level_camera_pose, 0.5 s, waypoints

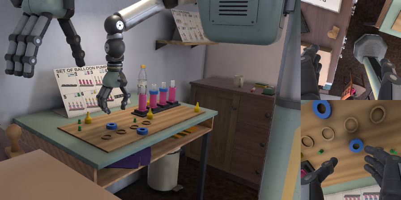R -127 310 1006, 1 100 0, -82 1 -57, 58, tips 0 -38 145, 23 36 146, 0 37 146, -23 36 146. L -186 75 518, 0 100 0, 47 0 88, 126, tips 0 76 145, 23 -74 147, 0 -74 147, -23 -74 147. Base. Camera 398, 1 26 96, 100 -5 0
R468577501501600500418501443058t500500500i500500500m500500500r500500500 L454519379500600500547500588126t500500500i500500500m500500500r500500500 B500500500

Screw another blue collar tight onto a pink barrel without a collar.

R466587498500600500422500437058
